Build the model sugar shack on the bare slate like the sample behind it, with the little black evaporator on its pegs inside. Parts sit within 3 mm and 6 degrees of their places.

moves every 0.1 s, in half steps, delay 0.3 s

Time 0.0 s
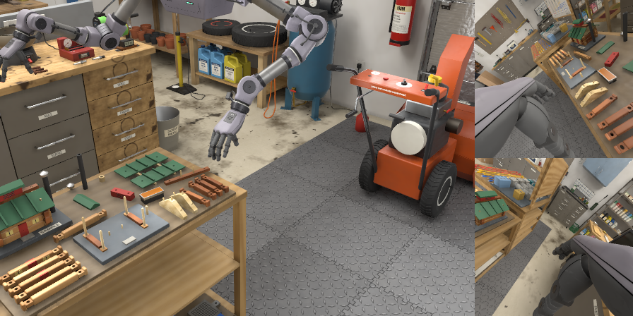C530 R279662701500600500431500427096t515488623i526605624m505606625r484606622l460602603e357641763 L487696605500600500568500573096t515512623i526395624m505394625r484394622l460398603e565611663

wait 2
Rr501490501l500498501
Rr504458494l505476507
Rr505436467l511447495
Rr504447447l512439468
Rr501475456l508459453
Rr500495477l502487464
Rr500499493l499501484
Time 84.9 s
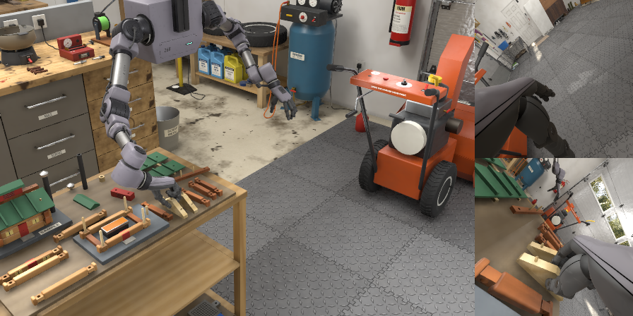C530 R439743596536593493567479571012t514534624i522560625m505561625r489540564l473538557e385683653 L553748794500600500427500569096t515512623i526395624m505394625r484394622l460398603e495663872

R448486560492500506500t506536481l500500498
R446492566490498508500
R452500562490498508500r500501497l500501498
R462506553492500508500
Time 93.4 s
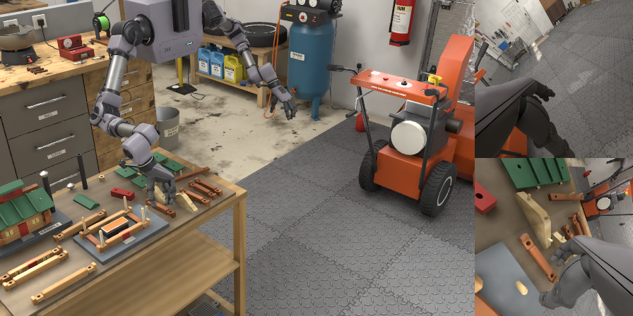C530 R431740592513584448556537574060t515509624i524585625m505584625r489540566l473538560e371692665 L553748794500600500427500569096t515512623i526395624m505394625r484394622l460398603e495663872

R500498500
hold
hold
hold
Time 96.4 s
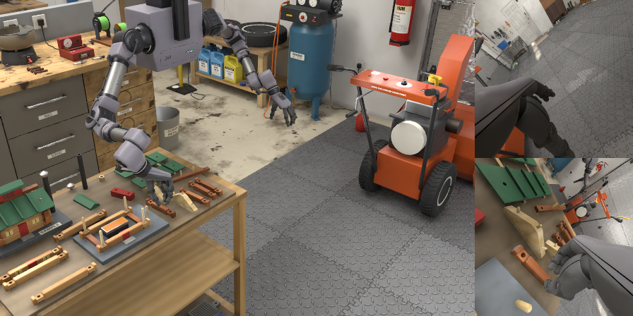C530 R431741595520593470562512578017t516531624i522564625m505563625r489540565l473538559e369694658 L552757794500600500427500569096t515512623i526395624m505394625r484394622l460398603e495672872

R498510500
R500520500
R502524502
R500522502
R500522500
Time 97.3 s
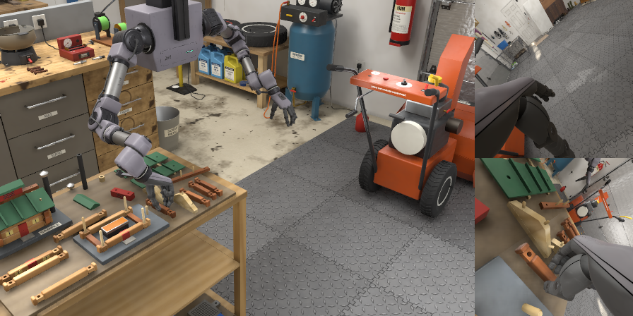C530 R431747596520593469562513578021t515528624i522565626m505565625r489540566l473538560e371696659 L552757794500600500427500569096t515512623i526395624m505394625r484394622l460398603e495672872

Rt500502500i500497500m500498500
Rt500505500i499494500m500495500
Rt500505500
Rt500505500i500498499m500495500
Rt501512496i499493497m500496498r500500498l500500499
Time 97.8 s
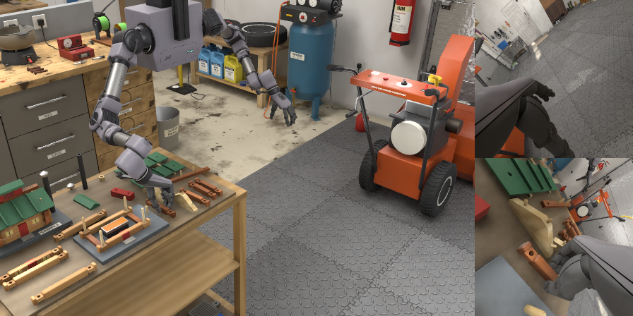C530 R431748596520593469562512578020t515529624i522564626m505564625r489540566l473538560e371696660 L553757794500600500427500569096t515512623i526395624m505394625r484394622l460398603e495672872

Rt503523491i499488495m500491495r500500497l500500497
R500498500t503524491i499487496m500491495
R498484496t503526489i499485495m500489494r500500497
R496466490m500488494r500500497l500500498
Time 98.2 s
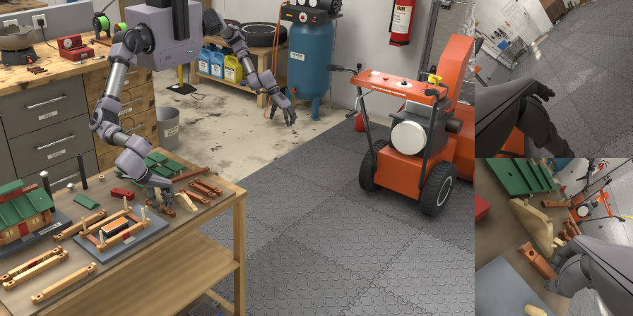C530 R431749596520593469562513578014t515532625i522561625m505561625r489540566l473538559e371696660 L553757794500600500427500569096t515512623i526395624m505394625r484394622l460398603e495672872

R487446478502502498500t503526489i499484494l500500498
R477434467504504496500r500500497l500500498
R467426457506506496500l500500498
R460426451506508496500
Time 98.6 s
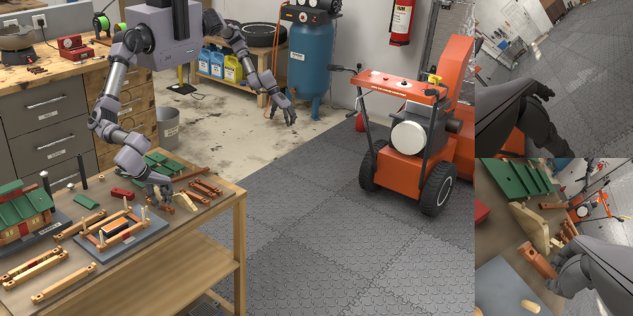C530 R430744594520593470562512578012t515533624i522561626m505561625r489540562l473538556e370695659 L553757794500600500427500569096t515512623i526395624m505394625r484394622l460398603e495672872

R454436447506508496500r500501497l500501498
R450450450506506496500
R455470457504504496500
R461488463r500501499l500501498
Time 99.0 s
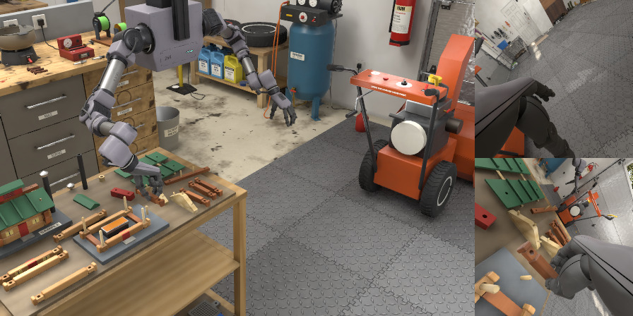C530 R423728585521594472566507575012t515534624i522561626m505561625r489540559l473538554e367685652 L553757794500600500427500569096t515512623i526395624m505394625r484394622l460398603e495672872

R473504475500502500500
R486512486t504527488i499483493m500487493r500501499
R494512494t504525489i499484494m500488494r500501499l500501499
R498506498
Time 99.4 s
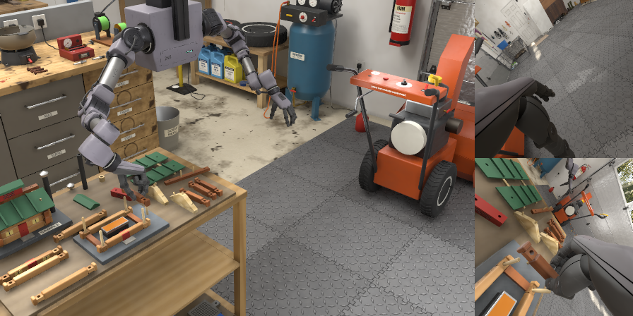C530 R414723576523594474568504573012t515534624i522561626m505561625r488542557l473539552e368678646 L552757794500600500427500569096t515512623i526395624m505394625r484394622l460398603e495672872

hold
hold
hold
R500504500500500504500
R500504500500498508500
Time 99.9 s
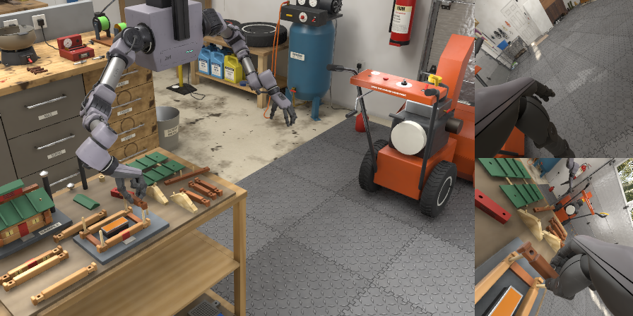C530 R412725575523594474568504573012t515533623i522561625m505560625r488543556l472540550e370677645 L553757794500600500427500569096t515512623i526395624m505394625r484394622l460398603e495672872

R502504500500498508500
R500506500500498508500
R498508500
R500508500
R500508500
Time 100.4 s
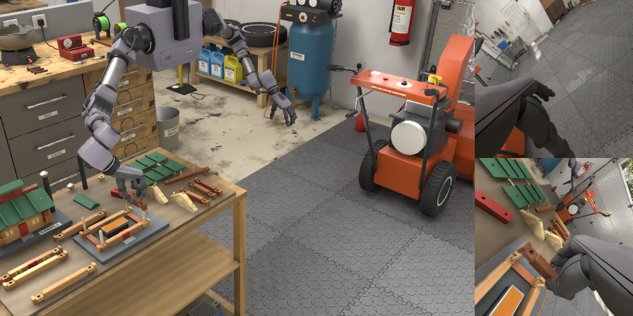C530 R413726575519595474567507574012t515533623i522561625m505560625r488543556l472540550e372678645 L553757794500600500427500569096t515512623i526395624m505394625r484394622l460398603e495672872

R500508500
R500508500
R500508500t504527489i499483494m500487494
R500504500t504525490i499484494m500488495
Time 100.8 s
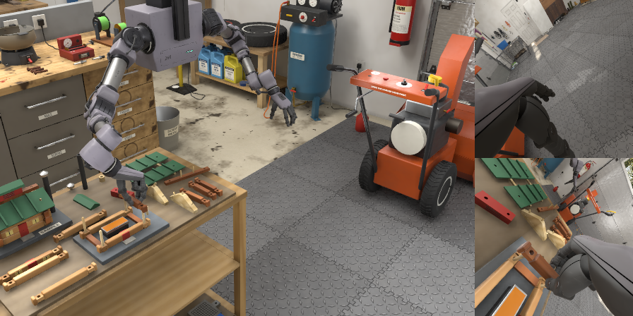C530 R412727575517595474567508574012t515533623i522561625m505560625r488543556l472540550e373678645 L553757794500600500427500569096t515512623i526395624m505394625r484394622l460398603e495672872

R500504500
hold
hold
hold
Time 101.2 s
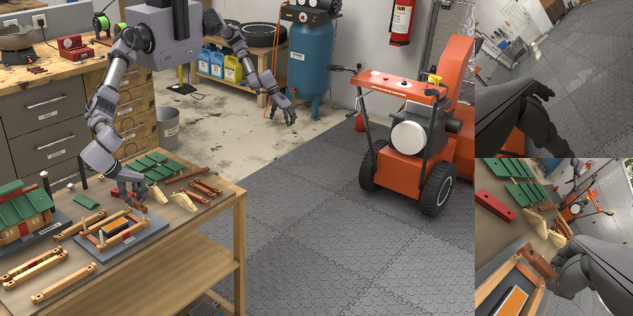C530 R412729575517595474567508574012t515533624i522561626m505560625r488543556l472540550e374679645 L553757794500600500427500569096t515512623i526395624m505394625r484394622l460398603e495672872

R500514500t504522492i499486495m500490495
R500528500t503519493i499487495m500491495
R500536500502500498500t503518494i499488496m500492496
R500538500t503517495i499489496m500493497
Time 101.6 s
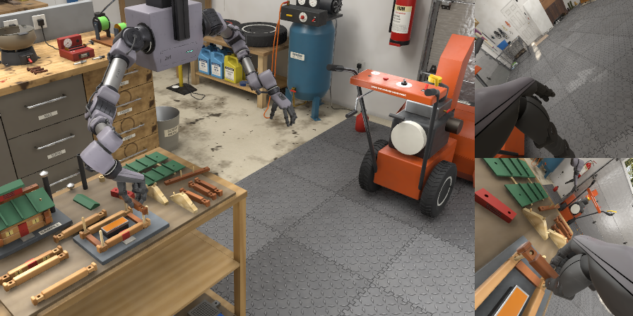C530 R412729575517595474567508574012t515533624i522561626m505560625r488543556l472540550e374679645 L553757794500600500427500569096t515512623i526395624m505394625r484394622l460398603e495672872

R500534502
R498528504
R498520502t502517494i499490496
R498514500
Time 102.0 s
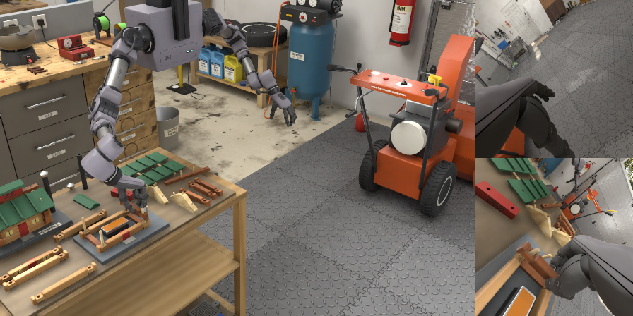C530 R412736575518595475567507574013t515532624i522560626m505560624r488543556l472540550e377680645 L553757794500600500427500569096t515512623i526395624m505394625r484394622l460398603e495672872

R500510500t503520493i499488496m500492497
R500508502t502512496i499492498m500495498
Rt501504499i500497499m500498499
R498502500t500499500i500501500m500501500
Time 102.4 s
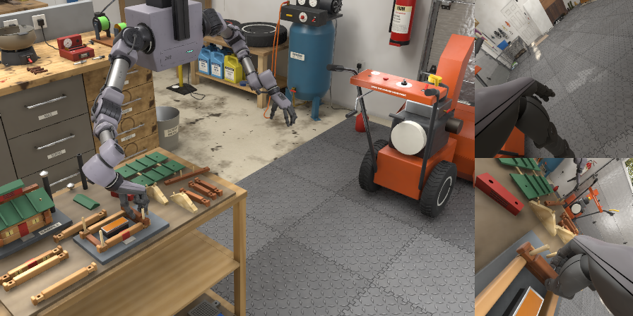C530 R412741575518595475567507574013t515532624i522561625m505560625r488543556l472540550e379680645 L553757794500600500427500569096t515512623i526395624m505394625r484394622l460398603e495672872

R498502500
Rt500499500i500501500m500501500
Ri500501500m500501500
Rt500497500i500503500m500503500
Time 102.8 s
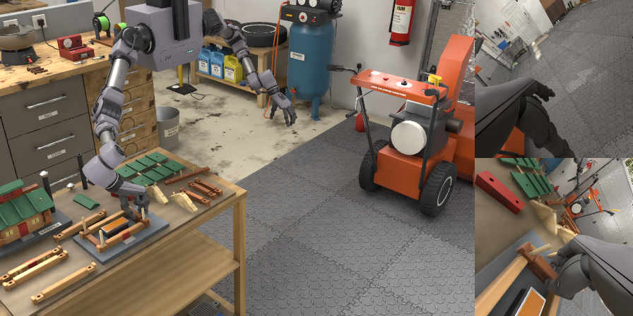C530 R412742576518595475567507574015t515531624i522561626m505561625r488543556l472540550e380681645 L553757794500600500427500569096t515512623i526395624m505394625r484394622l460398603e495672872

Rt500496500i500503500m500503500
Rt500497500i500503500
Rt500499500m500502500r500498505l500499504
R500496500r500497506l501498506
R500480500r500497507l501498507
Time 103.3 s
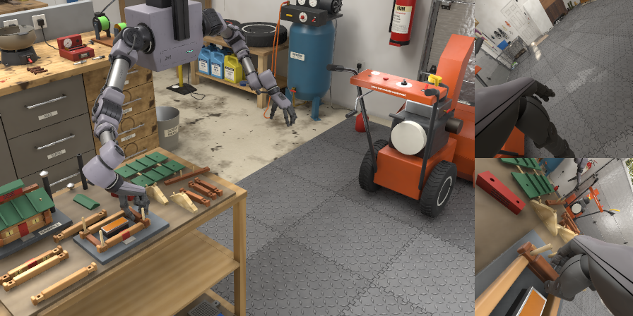C530 R412742576518595475567507574020t515529624i522564626m505563625r488543556l472540550e380681645 L553757794500600500427500569096t515512623i526395624m505394625r484394622l460398603e495672872

R502466502r500499506
R508464508l500500503
R517470519l500500502
R533476541502500500500r500500501
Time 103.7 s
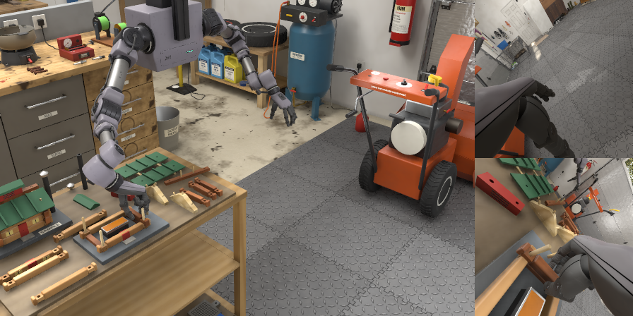C530 R412740576518595475567507574024t515527624i522566626m505566625r489540561l473538556e379681645 L553757794500600500427500569096t515512623i526395624m505394625r484394622l460398603e495672872

R552478562504500502500t500502500i500499499m500499500r500500501
R562484576506500502500t501504499i500497499
R569488584506500502500t500501500i500499500
R569498584508500502500t500502500i500499500
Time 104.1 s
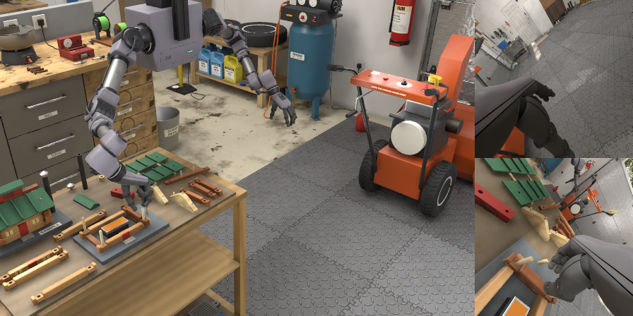C530 R416733580517595475567507574024t515527624i522566626m505566625r489540565l473538559e371683648 L553757794500600500427500569096t515512623i526395624m505394625r484394622l460398603e495672872

R569508584510502502500t501506499i500498500m500497499r500500498l500500498
R571516582510502502500t500499500i500501500m500500501r500501500l500500501
R573522580510502502500i500501500r500500501l500500501
R574524578508502502500t500496501m500501501r500500501l500500501
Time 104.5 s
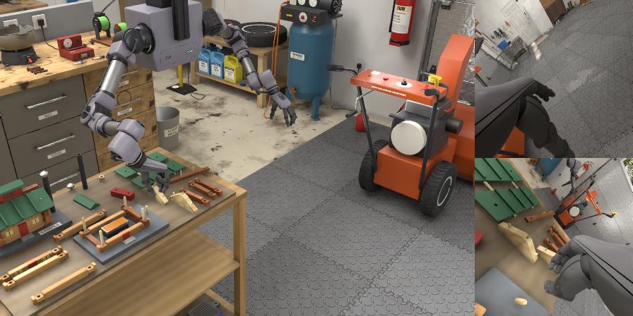C530 R428731595515596478567506574020t515529624i522564625m505565625r489540566l473538559e367689655 L553757794500600500427500569096t515512623i526395624m505394625r484394622l460398603e495672872

R576522576506500502500
R578520576506500500500
R576518570504500500500
R564516560
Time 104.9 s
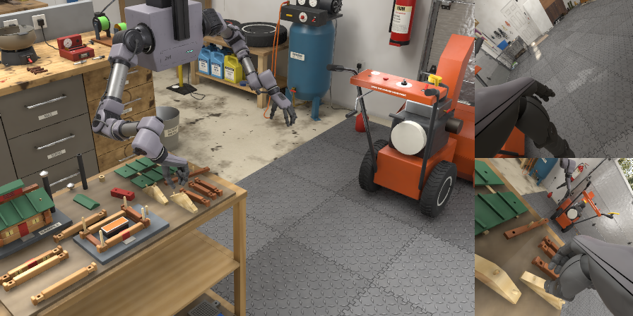C530 R443735612513598484568503573020t515530624i522565625m505565626r489540566l473538560e375700663 L553757794500600500427500569096t515512623i526395624m505394625r484394622l460398603e495672872

R556512552
R539514539
R525514521
R510512510
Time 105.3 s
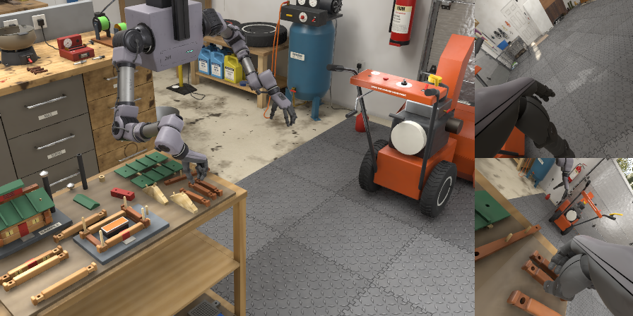C530 R459739628513598487568501573021t515529624i522565625m505565626r489540566l473538560e390709674 L553757794500600500427500569096t515512623i526395624m505394625r484394622l460398603e495672872

R504506502
hold
hold
hold
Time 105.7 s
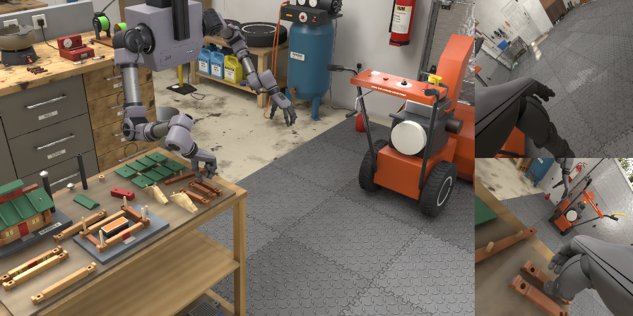C530 R467742635513598487568501573021t515529624i522565625m505565626r489540566l473538560e397712680 L553757794500600500427500569096t515512623i526395624m505394625r484394622l460398603e495672872

R500508500
R500516498500502500500
R500518500
R500512500
R502506502
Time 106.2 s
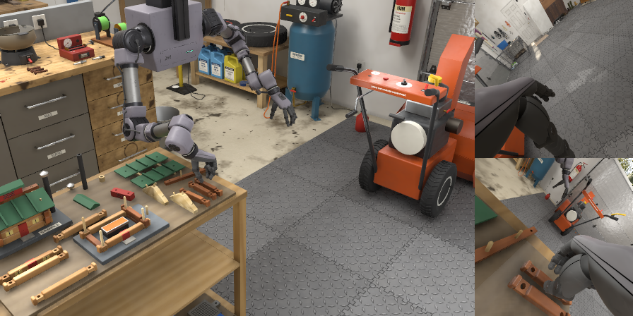C530 R467743635513598487568501573021t515529624i522565625m505565626r489540566l473538560e397712680 L553757794500600500427500569096t515512623i526395624m505394625r484394622l460398603e495672872

R504504504
R506512508
R506518508
R504514506
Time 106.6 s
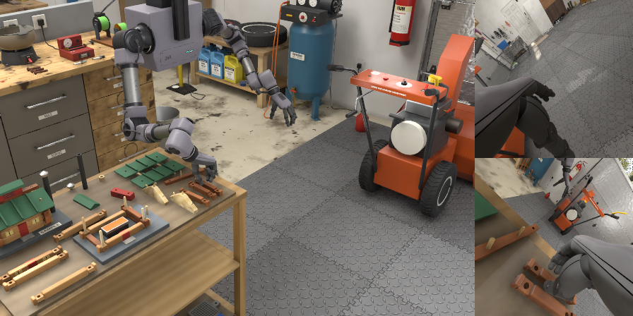C530 R467745635512598487569501573021t515529624i522565625m505565626r489540566l473538560e397713681 L552757794500600500427500569096t515512623i526395624m505394625r484394622l460398603e495672872

hold
hold
Rt500503500i500499500m500497500
Rt500506500i500496500m500494500
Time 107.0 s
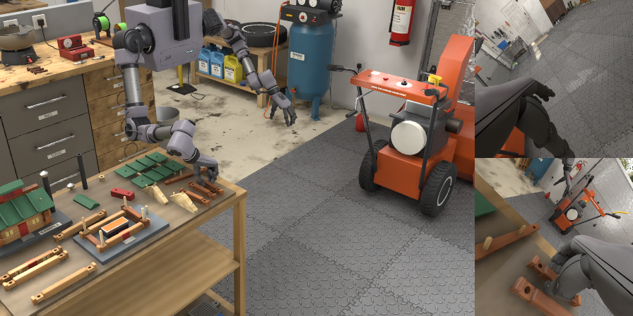C530 R468748636512598488569501573021t515528624i522565625m505565626r489540566l473538560e398714683 L553757794500600500427500569096t515512623i526395624m505394625r484394622l460398603e495672872

hold
Rt500505500i500496500m500496499
Rt500507498i500498499m500496498
Rt502520493i499492497m500490495r500500498l500500498
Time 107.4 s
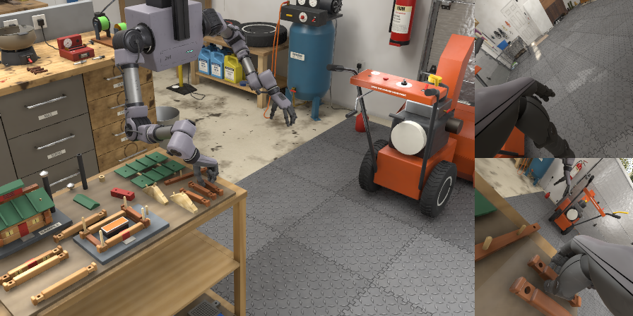C530 R468748636512598487569501573017t515531625i522564625m505562626r489540566l473538560e398714683 L553757794500600500427500569096t515512623i526395624m505394625r484394622l460398603e495672872

Rt503531486i499486495m500485492r500500497
R500494500t505538481i499482493m500481490l500500497
R500490500i498481492m500480489r500500497
R500490498t505537481i498480492m500479489r500500497l500500498
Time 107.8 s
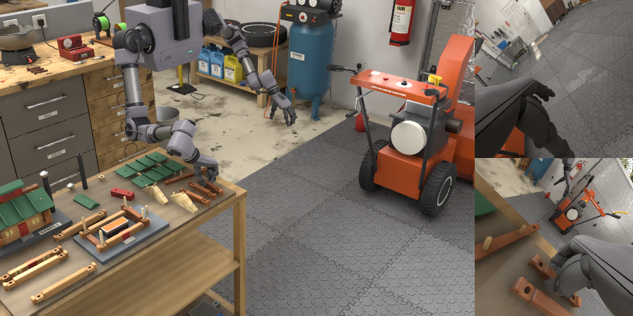C530 R468748636512598487569501573014t515533625i522562625m505560626r489540566l473538559e398714683 L553757794500600500427500569096t515512623i526395624m505394625r484394622l460398603e495672872

Rl500500498
Rr500500497l500500498
hold
R500498500r500501497l500501498
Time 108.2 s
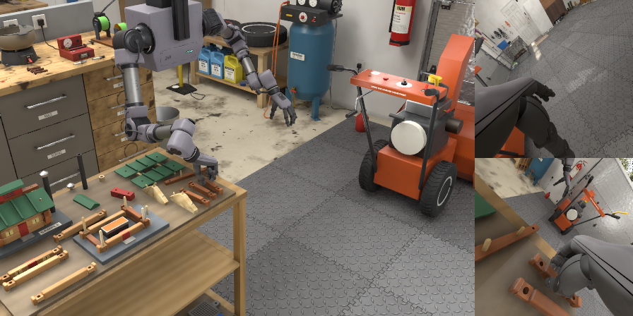C530 R468747636512598487569501573012t515535624i522562625m505560625r489540562l473538556e398713683 L553757794500600500427500569096t515512623i526395624m505394625r484394622l460398603e495672872

R500486500
R502470500
R500458500r500501498l500501498
R500450500
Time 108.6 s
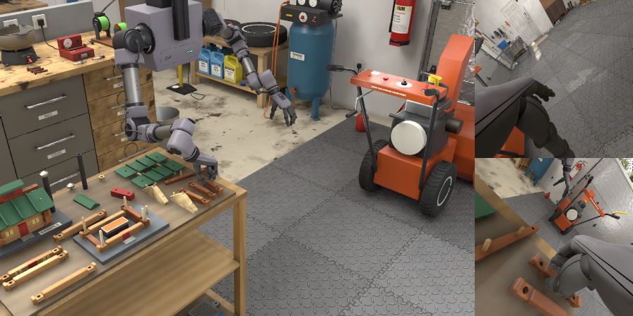C530 R468746636512598487569501573011t515535624i522562625m505560625r488541558l473538554e398713683 L553757794500600500427500569096t515512623i526395624m505394625r484394622l460398603e495672872

R500456500502500500500
R500466500
R500480500
hold
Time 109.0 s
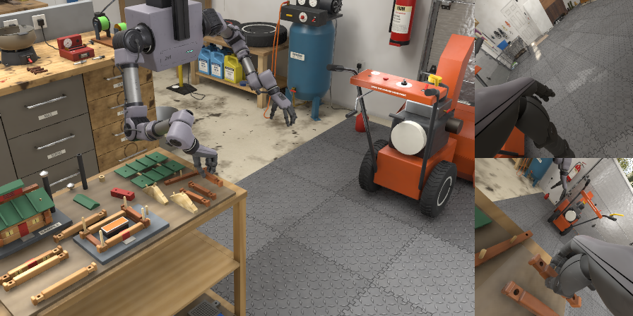C530 R468738636513598487569501573011t515535624i522562625m505560625r488542556l472539552e398712680 L553757794500600500427500569096t515512623i526395624m505394625r484394622l460398603e495672872

hold
hold
B503500499
B513499496
B527497492
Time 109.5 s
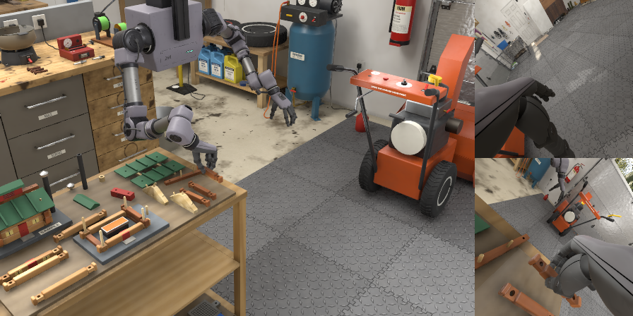C530 R468734636512598488569500573011t515535624i522562625m505560625r488542556l472539551e398711679 L553757794500600500427500569096t515512623i526395624m505394625r484394622l460398603e495672872

B541495488
B551493485
B559492482
B561492482
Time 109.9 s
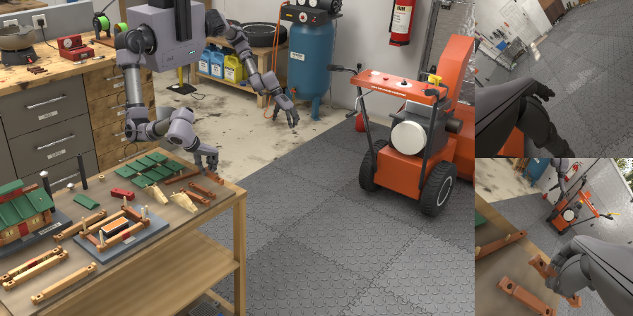C530 R469734633512599488570500572011t515535624i522562625m505560625r488542556l472539551e400712675 L555757790500600500428500569096t515512623i526395624m505394625r484394622l460398603e500672867

B561493482
B559493482
B551494484
B539495488
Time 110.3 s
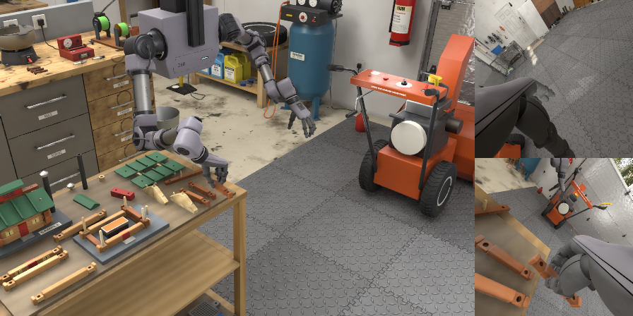C530 R479734608512598487573500568011t515535624i522562625m505560625r488542556l472539551e411711658 L574757760500600500432500573096t515512623i526395624m505394625r484394622l460398603e519672845

B528497492
B513499496
hold
hold
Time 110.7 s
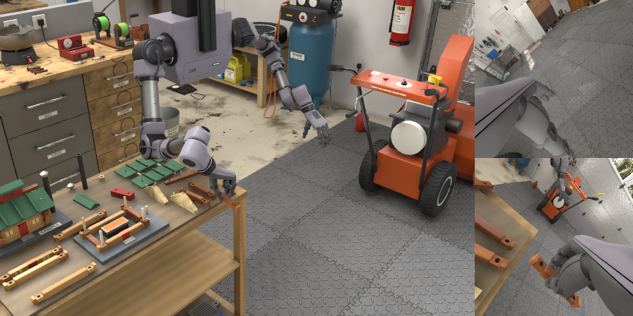C530 R486733589511598487576500565011t515535624i522562625m505560625r488542556l472539551e420711641 L587757737500600500435500576096t515512623i526395624m505394625r484394622l460398603e537672822

hold
hold
hold
hold
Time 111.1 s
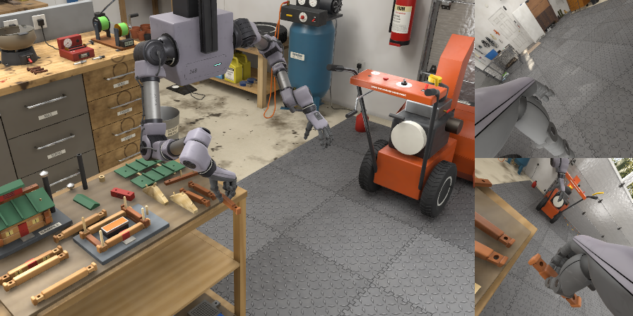C530 R486734589511599487577500564011t515535624i522562625m505560625r488542556l472539551e421711638 L588757736500600500436500576096t515512623i526395624m505394625r484394622l460398603e540672819

hold
hold
R480498497500498500500
R456496491500494500500
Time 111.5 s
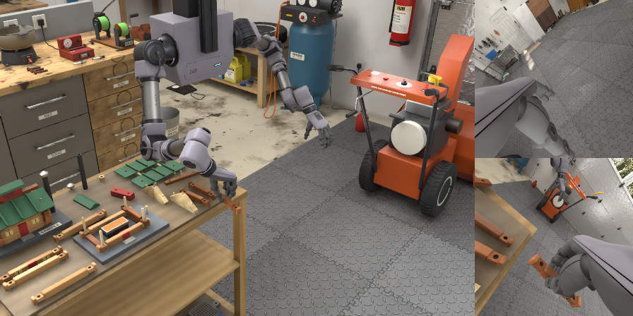C530 R486734588511598487577500564011t515535624i522562625m505560625r488542556l472539551e421711638 L588757735500600500436500576096t515512623i526395624m505394625r484394622l460398603e540672819

R429492484498492502500
R411488477498492502500
R403482473500492500500
R399480469500492500500
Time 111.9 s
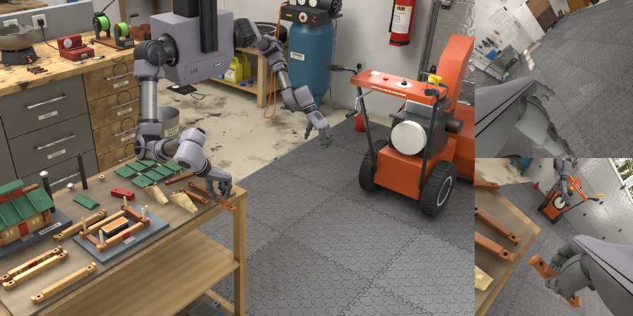C530 R480733587511598487575500566011t515535624i522562625m505560625r488542556l472539551e416711637 L588757735500600500436500576096t515512623i526395624m505394625r484394622l460398603e540672819

R399478465500492502500
R401478465500492502500
R403480465500494500500
R399480463500494500500
